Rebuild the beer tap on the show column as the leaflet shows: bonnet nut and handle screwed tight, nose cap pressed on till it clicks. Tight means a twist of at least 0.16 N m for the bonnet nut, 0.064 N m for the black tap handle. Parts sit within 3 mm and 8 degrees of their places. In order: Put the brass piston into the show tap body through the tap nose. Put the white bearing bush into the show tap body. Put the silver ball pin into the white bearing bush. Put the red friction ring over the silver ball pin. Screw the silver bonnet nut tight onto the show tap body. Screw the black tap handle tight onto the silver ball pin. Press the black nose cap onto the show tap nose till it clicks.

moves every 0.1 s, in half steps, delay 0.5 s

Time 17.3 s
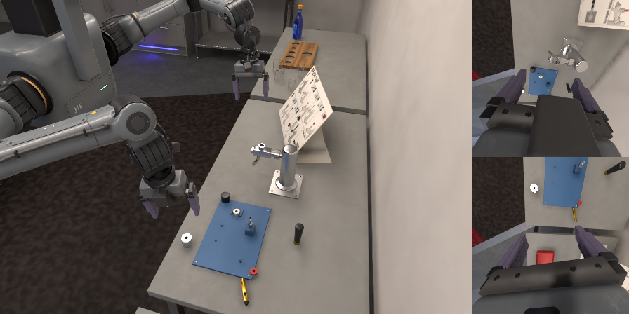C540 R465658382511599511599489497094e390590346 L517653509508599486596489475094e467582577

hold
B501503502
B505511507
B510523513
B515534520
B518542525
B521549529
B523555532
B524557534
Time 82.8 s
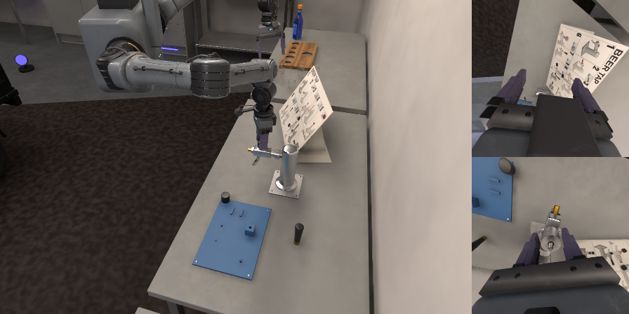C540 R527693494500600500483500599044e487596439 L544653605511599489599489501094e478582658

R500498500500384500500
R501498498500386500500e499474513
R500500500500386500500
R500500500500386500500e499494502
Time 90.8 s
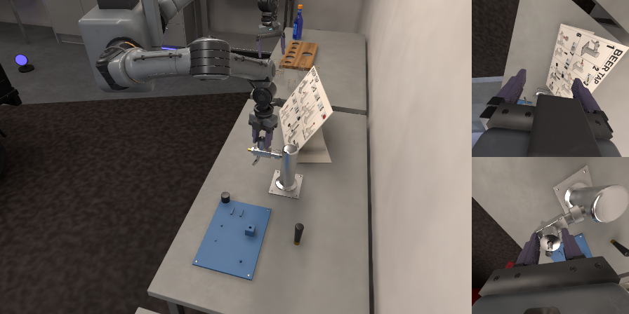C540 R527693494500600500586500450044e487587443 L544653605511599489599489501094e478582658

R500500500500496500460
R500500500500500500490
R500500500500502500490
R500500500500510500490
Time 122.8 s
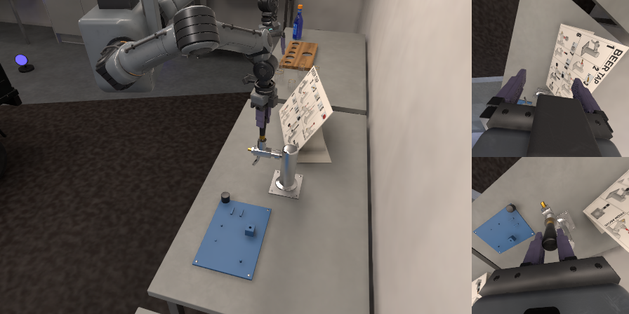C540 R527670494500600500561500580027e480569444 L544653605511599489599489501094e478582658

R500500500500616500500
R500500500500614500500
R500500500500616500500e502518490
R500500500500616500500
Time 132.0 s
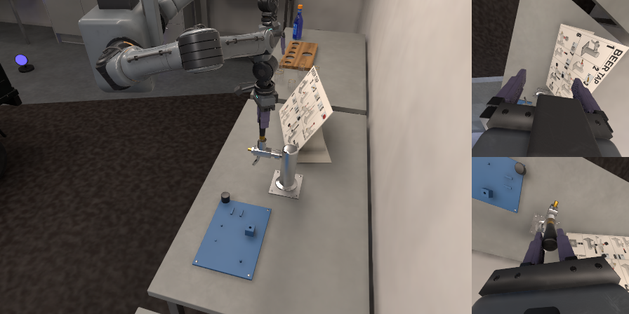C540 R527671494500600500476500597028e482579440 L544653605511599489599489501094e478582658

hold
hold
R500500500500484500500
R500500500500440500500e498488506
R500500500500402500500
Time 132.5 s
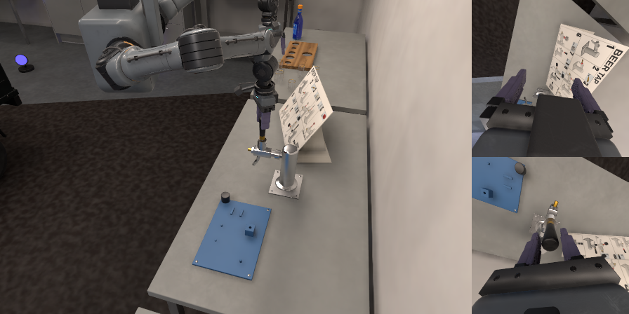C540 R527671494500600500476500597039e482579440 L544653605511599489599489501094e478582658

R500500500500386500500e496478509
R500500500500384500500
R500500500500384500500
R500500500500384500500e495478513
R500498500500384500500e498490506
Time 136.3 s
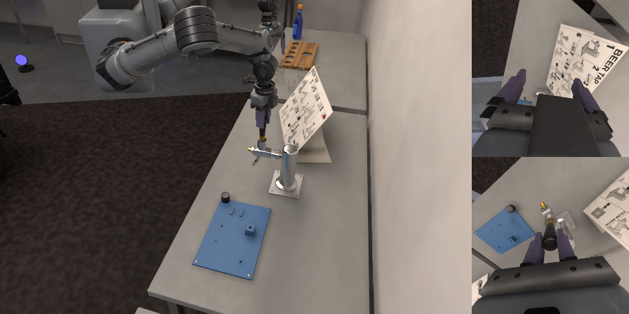C540 R527671494500600500564500577028e480569444 L544653605511599489599489501094e478582658

R500502500500614500500
R500502500500616500500
R500500500500616500500e501502498
R500500500500616500500e498492504
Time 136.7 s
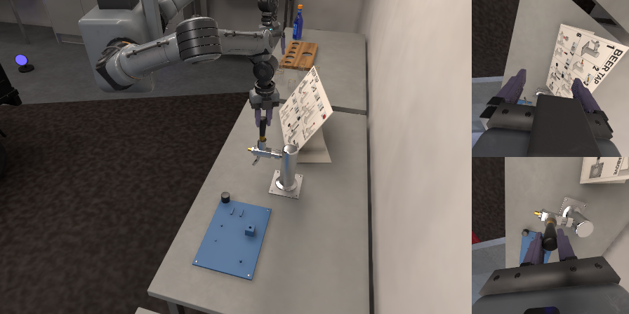C540 R527671494500600500600500505028e481575442 L544653605511599489599489501094e478582658

R500500500500616500500
R500500500500616500500e499496502
R500500500500616500500
R500500500500616500500e502504501
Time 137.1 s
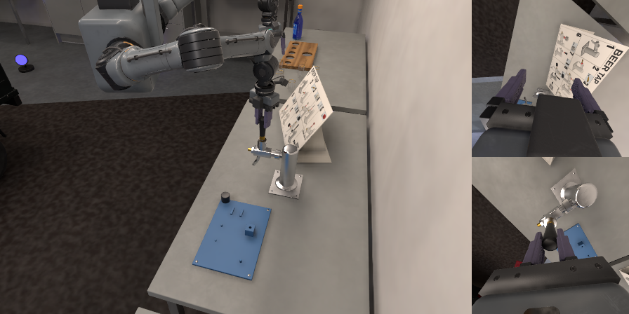C540 R527671494500600500574500433028e482580439 L544653605511599489599489501094e478582658

R500500500500616500500e500496504
R500500500500616500500
R500500500500616500500e501498503
R500500500499616502500e500494504
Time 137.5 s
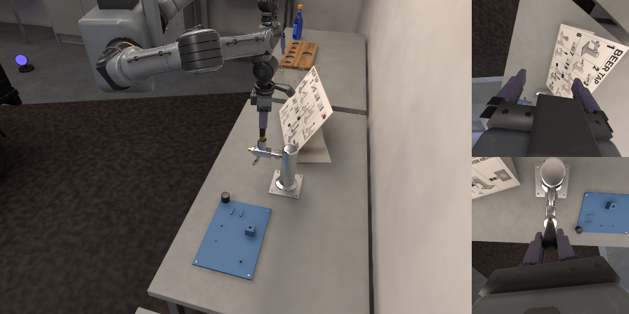C540 R527671494500600500483500402028e482579440 L544653605511599489599489501094e478582658

R500500500500614500500e502504501
R500500500500616500500e499496502
R500502500502616501500
R500502500500616500500e501506498
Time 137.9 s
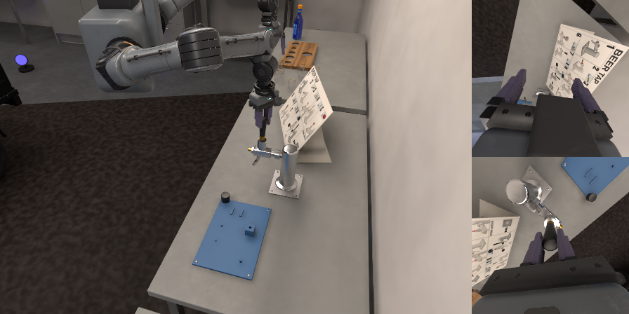C540 R527671494500600500412500452028e482579439 L544653605511599489599489501094e478582658

R500502500499618502500e498492504
R500500500500604500500
R500500500500558500500
hold
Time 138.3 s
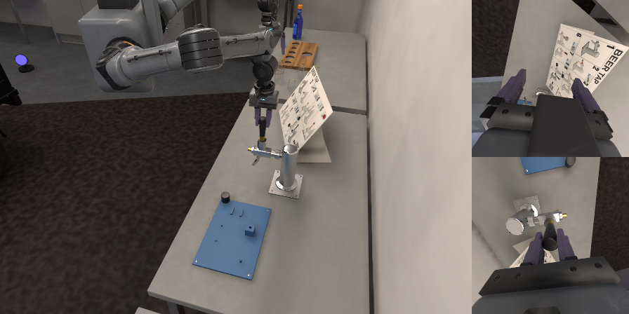C540 R527671494500600500404500528028e482578440 L544653605511599489599489501094e478582658

R500502500500504500500
hold
hold
hold
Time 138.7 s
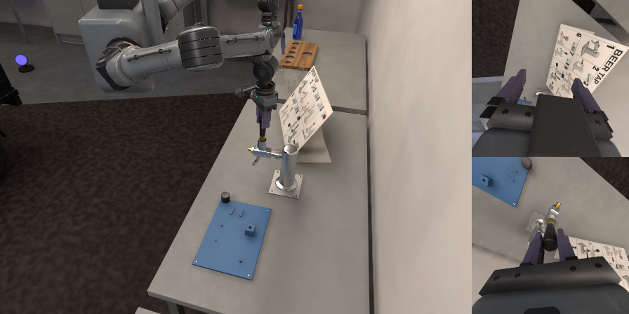C540 R527671494500600500468500595029e482579440 L544653605511599489599489501094e478582658

hold
R498502499502472501500
R498502499500442500500e497488503
R500502500500434500500
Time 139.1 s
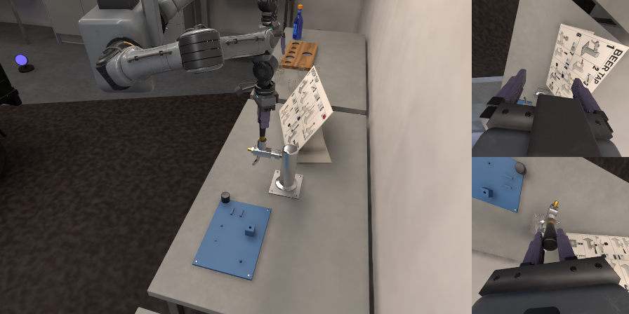C540 R527671494500600500475500597028e482579440 L544653605511599489599489501094e478582658

R500502500500438500515
R500502500500462500511
R499502502500486500500
hold
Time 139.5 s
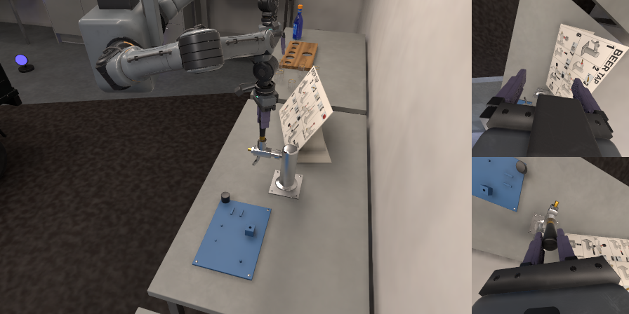C540 R527671494500600500467500594028e482579439 L544653605511599489599489501094e478582658

hold
hold
hold
hold
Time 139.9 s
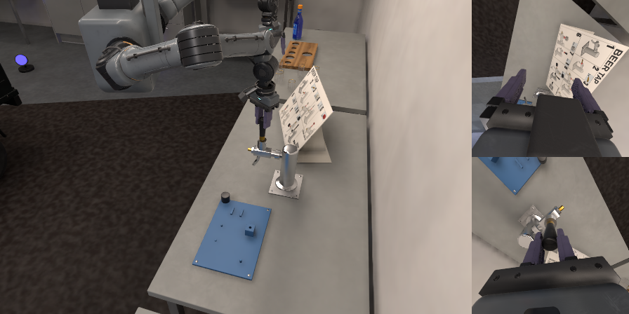C540 R527671494500600500431499573028e482577440 L544653605511599489599489501094e478582658

R500476500
R499456497e487472501
R493460491499506497500
R481482483499514493503
R465524470498526488500
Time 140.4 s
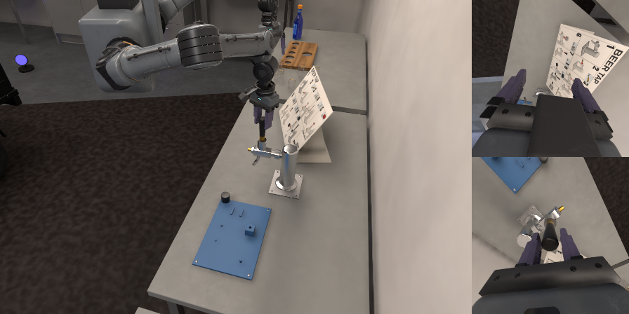C540 R527671494500600500431500572039e482577440 L544653605511599489599489501094e478582658

R454564459497534486505
R447582456500536485500
R447582456502538484500e473544445
R447582454503538482500
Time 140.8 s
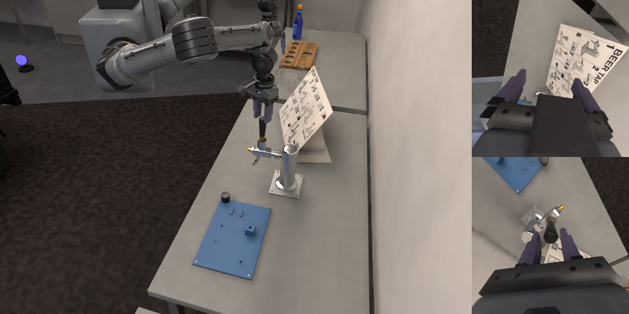C540 R525664493502600500433501574039e479573439 L544652605511599489599489501094e478582658

R449582455503536482504
R449582457505536483500e468578448
R449580457505536483503e461592447
R447580454505536483500e444594447
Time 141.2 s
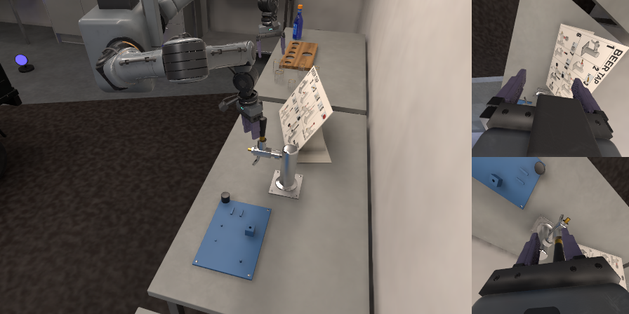C540 R517675485511599498451507587044e474580428 L544653605511599488599489501094e478582658

R450582458508536482500e433592446
R459582463508534482500e431580458
R470578472508530482500e435566469
R485564483506524485500
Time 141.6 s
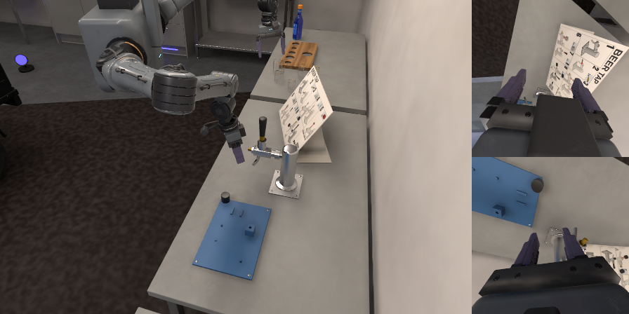C540 R503696474525597495483509598051e467594417 L544652605511599488599489501094e478582658

R495548491506516490500
R502524496
R500508500501502498500
hold
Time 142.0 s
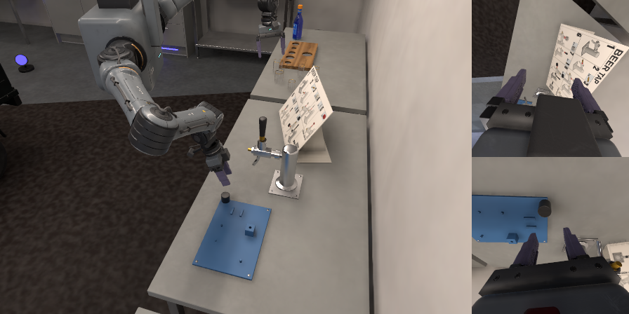C540 R494712467535594492508505600051e454613406 L544653605511599488599489501094e478582658

hold
hold
hold
R500516500
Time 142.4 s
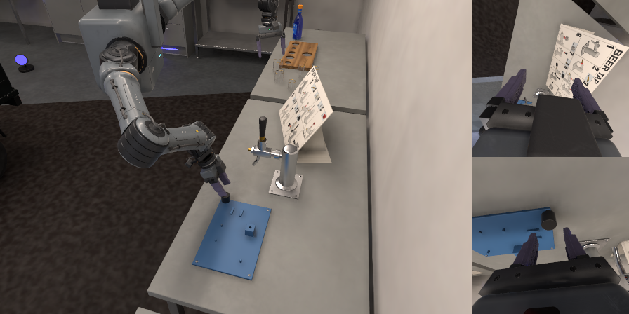C540 R492723464541591491522500598051e447620404 L544653605511599489599489501094e478582658

R501534498
R500540500
R500536500
R500530500
R498524499
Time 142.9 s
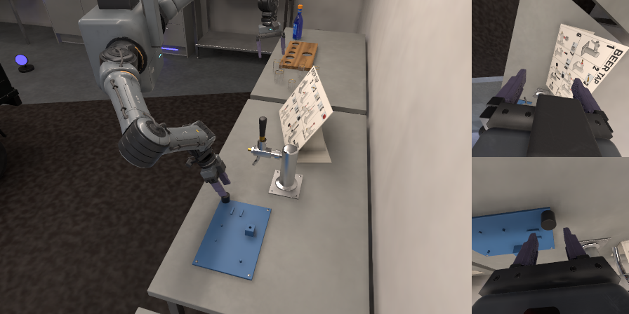C540 R492723464541591491522500597051e448621404 L544653605511599489599489501094e478582658

R500512500
hold
hold
R500500500500500500460
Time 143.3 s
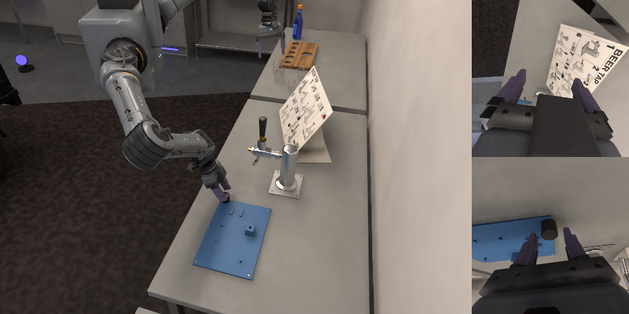C540 R492731464541591491522500597051e449624405 L544653605511599489599489501094e478582658

R500500500500498500460
R500500500500500500460
R500500500500500500460
R500500500500500500467
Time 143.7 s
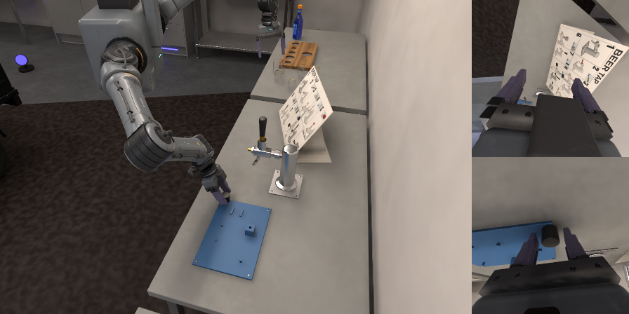C540 R492734464541591491522500598051e449625406 L544653605511599489599489501094e478582658

hold
hold
hold
hold
hold
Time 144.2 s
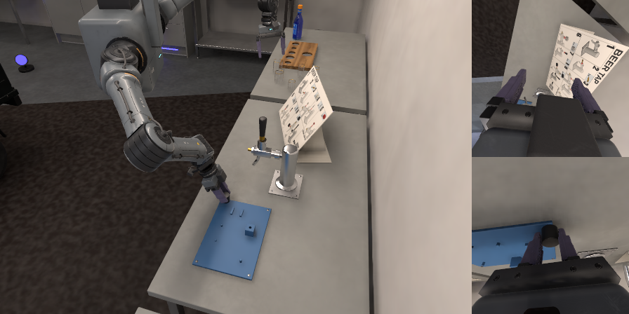C540 R492734464541591491522500598033e449625406 L544653605511599489599489501094e478582658

R499500502e488510497
Re478518495
Re473520493
Re471520492
Re470522494
Re474520496
Re476518496
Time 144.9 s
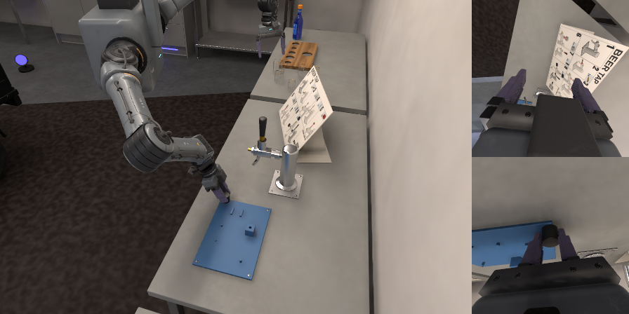C540 R492734464541591491522500598033e448626405 L544652605511599489599489501094e478582658

Re476518496
Re477518499
Re477518499
Re477516497
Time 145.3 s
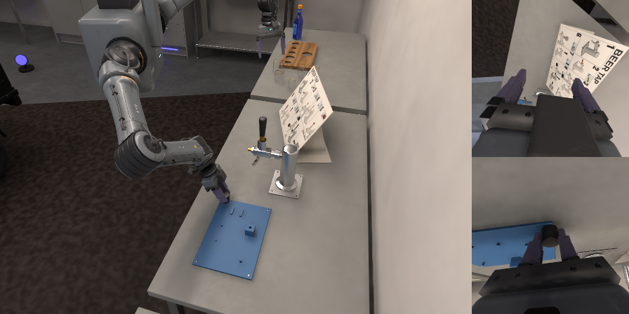C540 R492734464541591491522500598033e442631404 L544653605511599489599489501094e478582658

Re477516499
Re476518501
Re476520501
Re475520503
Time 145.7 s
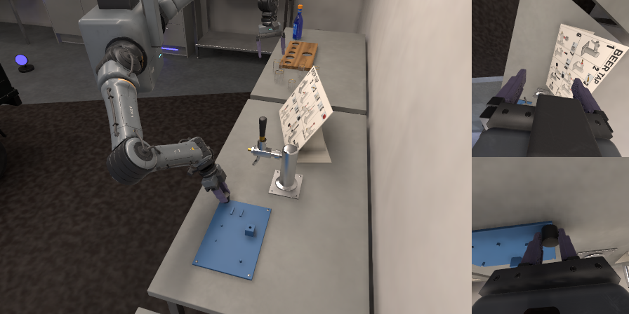C540 R492734464541591491522500598033e437635404 L544653605511599489599489501094e478582658

Re475520503
Re474520504
Re474522504
Re472522506
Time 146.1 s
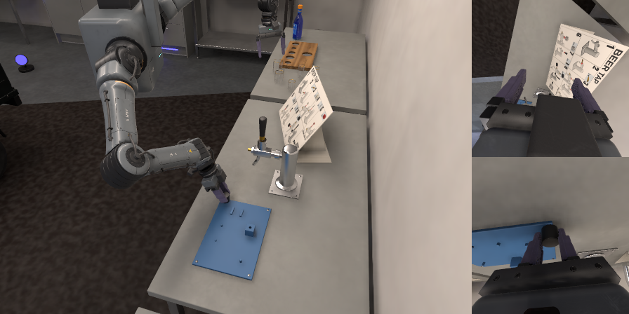C540 R492734464541591491522500598033e431639404 L544652605511599489599489501094e478582658

R500486500e479514504
R500464500
R505446504494488498500
R507438514485470494500
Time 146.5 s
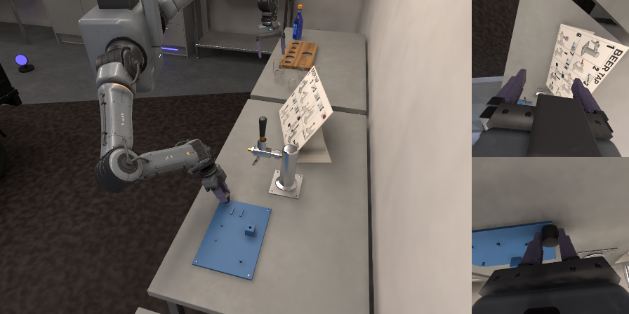C540 R492734464541591491522500598033e426644405 L544653605511599489599489501094e478582658

R508448523477456493500
R507468529472448490500e512492498
R508482532468446489500e516480494
R508488527472454488500e514472493
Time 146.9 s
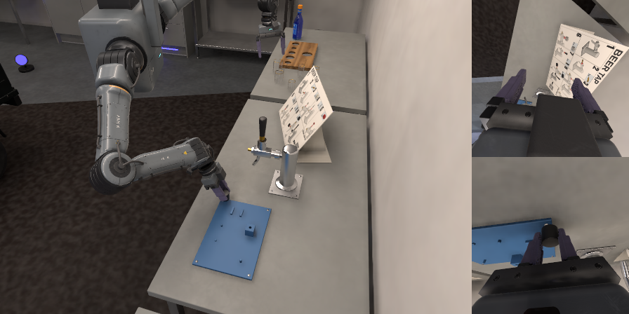C540 R492730464541591491522500598033e422646405 L544653605511599489599489501094e478582658

R508490518478466491500e514474493
R505490515479470493500e515484495
R506490518481472494500
R508492518481472494500
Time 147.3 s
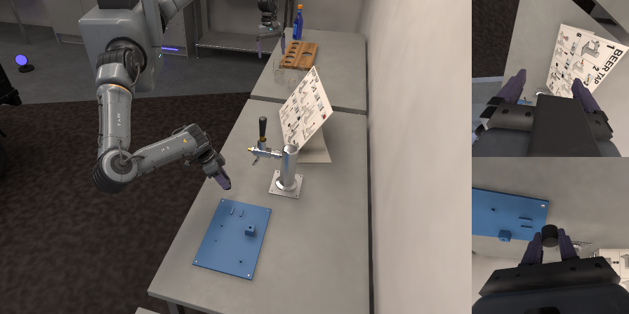C540 R493720469549587491491516598032e425644404 L544653605511599489599489501094e478582658

R506492518479472493500
R507490514480474492500
R508490512478476491500
R508492512477476493500
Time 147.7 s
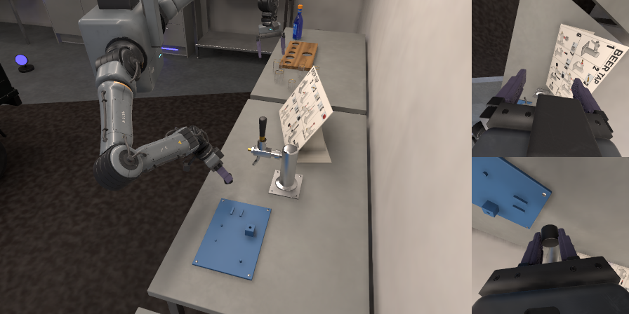C540 R495718473557582490467534588032e428639403 L544653605511599489599489501094e478582658

R509492510476476494500
R509494510479478493500
R507496514481482494500e513556536
R505494513483484495500e463572532
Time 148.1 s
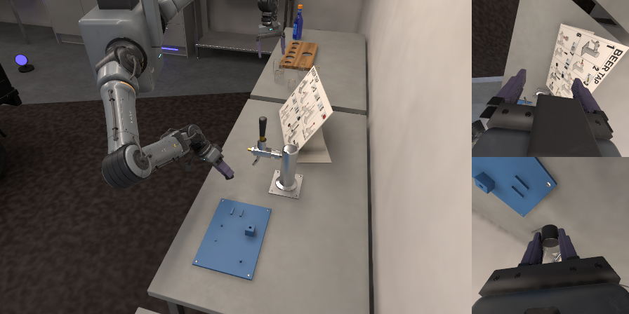C540 R496716478563577491450549571032e434641405 L544653605511599489599489501094e478582658

R502496510483484495500e429574525
R504496506481484494500e426564521
R506496507481484494500e440548520
R504494510481482494500e455536520
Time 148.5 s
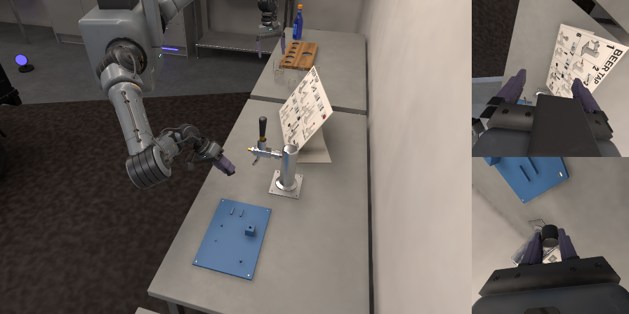C540 R497714481568573491441562552033e445647412 L544653605511599489599489501094e478582658

R505490519471474492500e445548533
R506486526459464489500e435556547
R507486531449460487500e438552550
R510482534439456485500e438548556
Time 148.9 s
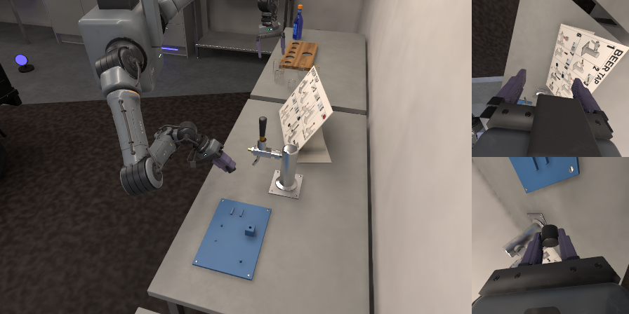C540 R497713483571569490437569535033e434662418 L544653605511599489599489501094e478582658

R510478539433452485500e432542560
R508478542428454485500e428538563
R512480540426458485500e433530563
R520482534433464485500e453520550
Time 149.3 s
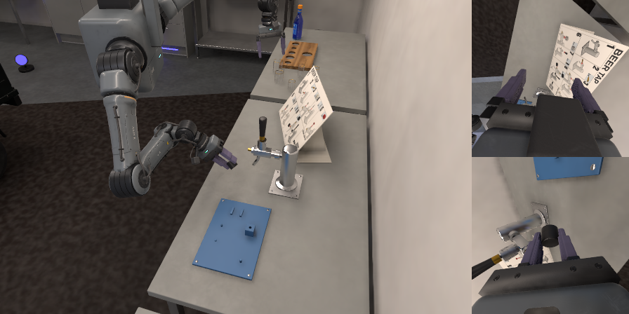C540 R499710487577563491437577505032e422672425 L544653605511599489599489501094e478582658

R528484522444472488500e492512525
R536490506468484493500
R536496496488494497500
R521498496
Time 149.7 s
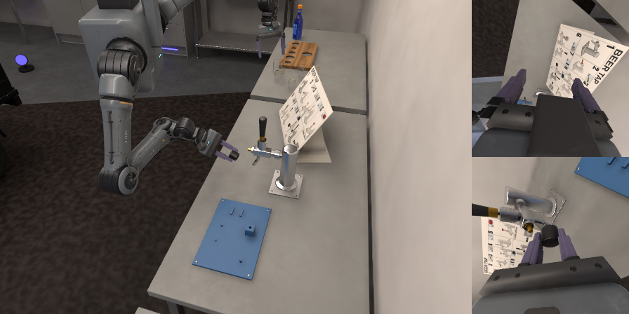C540 R501706495586550490453570446032e407682439 L544653605511599489599489501094e478582658

hold
hold
hold
R503500499
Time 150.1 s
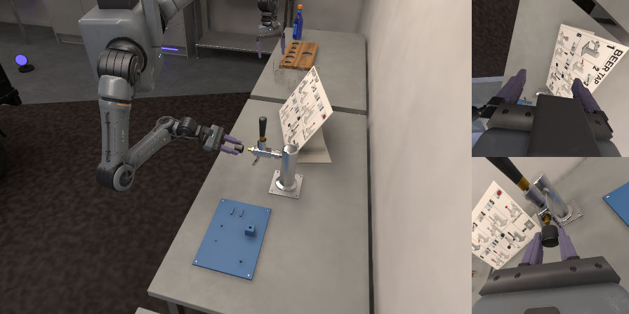C540 R507703500592538491473545415032e403685446 L544653605511599489599489501094e478582658

R505500498
R510500498
R510500498
R510498498
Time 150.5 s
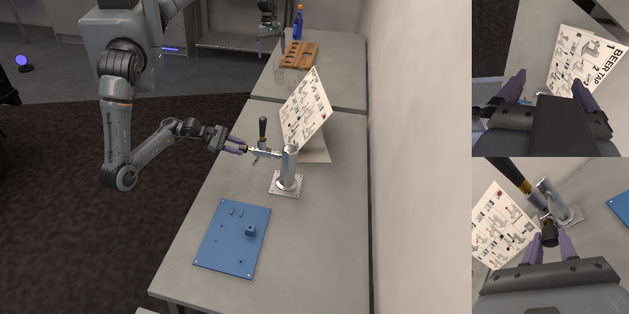C540 R510703500592538491473544414033e405685445 L544653605511599489599489501094e478582658

R510498496
R512500496
R512500498
R510500498
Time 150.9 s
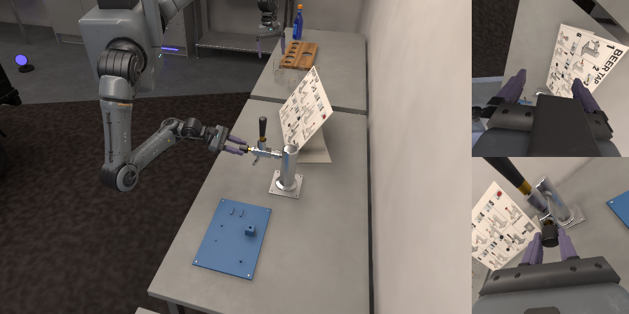C540 R510703500592538491473544414033e406685445 L544653605511599489599489501094e478582658

R510500498
R510500496
R508500497
R505500498
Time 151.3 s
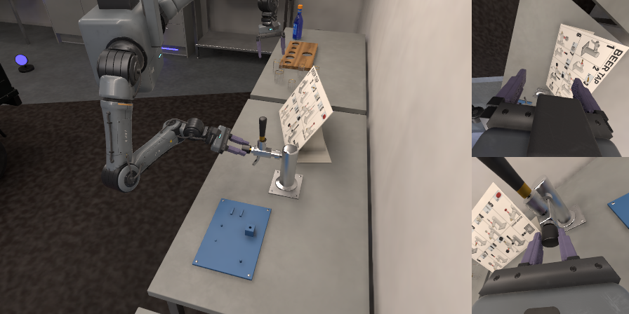C540 R513703499592538491473544414033e408685445 L544653605511599489599489501094e478582658

hold
hold
R505500498
R510500498
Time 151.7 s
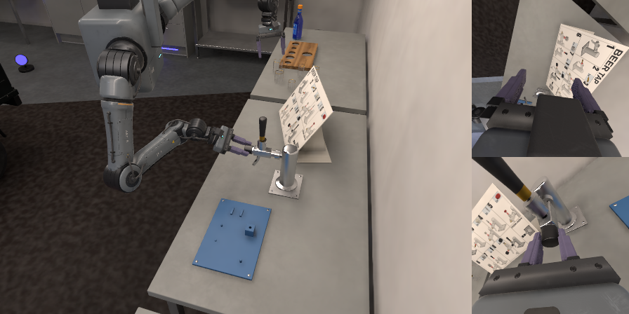C540 R516703498592538491473544414033e409685444 L544653605511599489599489501094e478582658

R512500496
R514500497
hold
R512500496
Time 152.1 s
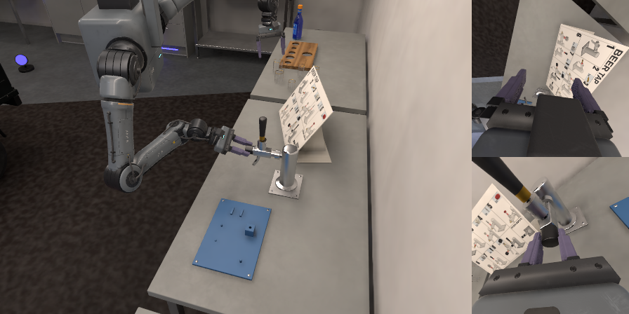C540 R516703498592538491473544414033e410685444 L544653605511599489599489501094e478582658

hold
hold
R507500499
R500500500
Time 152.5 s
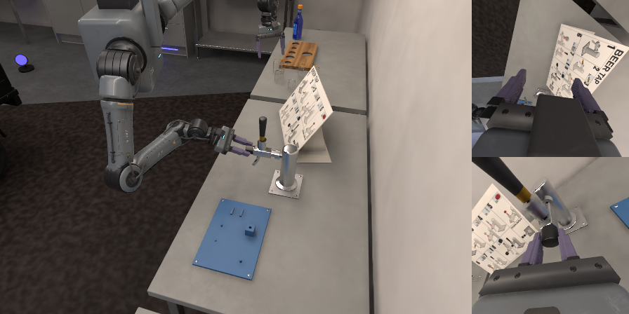C540 R516703498592538491474544414032e410685444 L543653605511599489599489501094e478582658

R497500501
R495500502
hold
hold
R497500501
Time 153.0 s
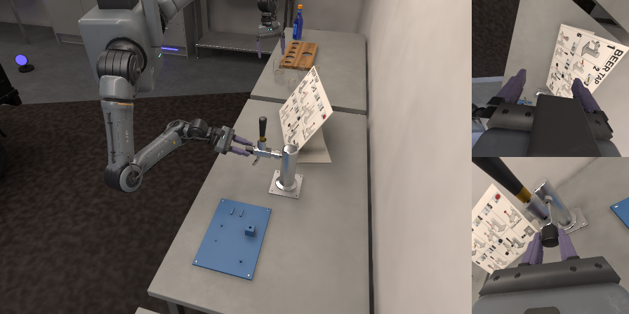C540 R516703498592538491474544414032e410685444 L544653605511599489599489501094e478582658

hold
hold
hold
R500500500
hold
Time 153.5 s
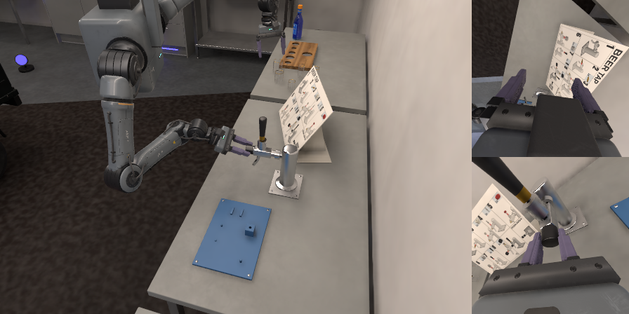C540 R516703498592538491474544414032e410685444 L544652605511599489599489501094e478582658

hold
hold
R500500500500500500515
hold
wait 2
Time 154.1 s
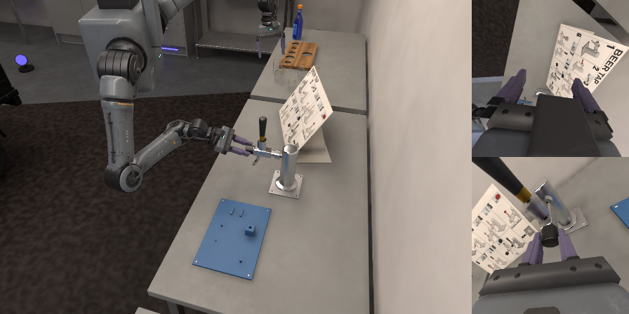C540 R516703498592538491474544414032e410685444 L544653605511599489599489501094e478582658

hold
R484498502
R462494508
R442490515
R433482515500500500532
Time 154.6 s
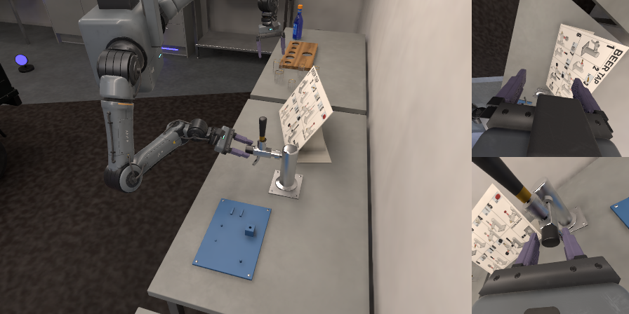C540 R516703498592538491474544414047e410685444 L544653605511599489599489501094e478582658

R431468515e422500532
R431450515500500500540e404498549
R444448516501500498540e473500517
R469466507501500498540e559504473
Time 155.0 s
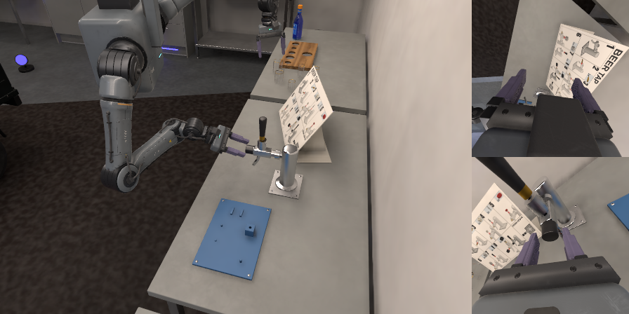C540 R511702499592538491474544414047e407685444 L544653605511599489599489501094e478582658

R493486497498500499538e562502471
hold
hold
hold
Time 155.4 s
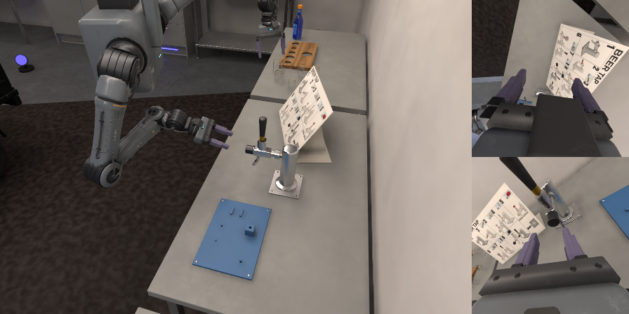C540 R495693503592538491474544414049e391685451 L544653605511599489599489501094e478582658

hold
hold
hold
hold
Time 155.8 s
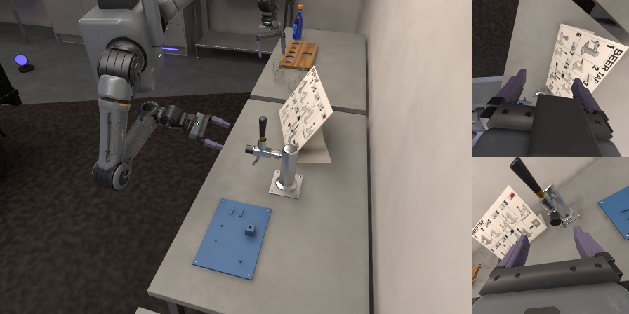C540 R493690503592538491474544414087e399685447 L544652605511599489599489501094e478582658

R500500500
hold
hold
hold
